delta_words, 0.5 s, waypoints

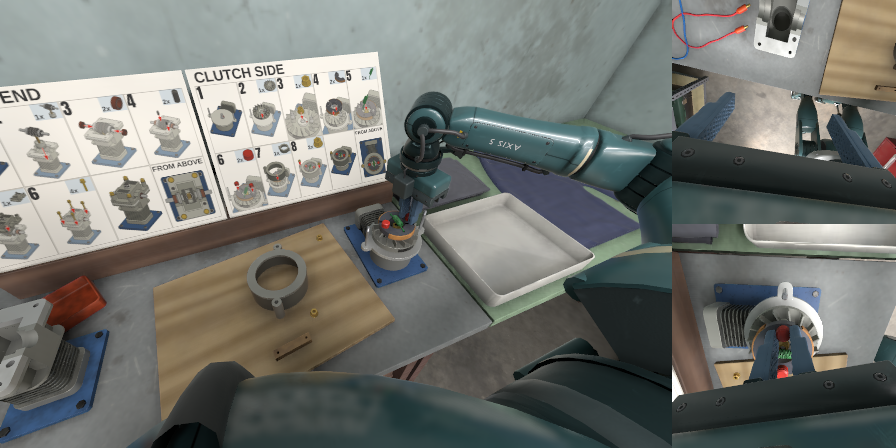R 153 372 407, 6 100 5, 60 0 -80, 15. L -407 182 46, 0 100 0, 93 0 37, 110. Base. Camera 1310, 0 70 71, 100 0 0

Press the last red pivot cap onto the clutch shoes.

R down 16 tipaway 0 close 15 L right 0 tipaway 0 B499500500
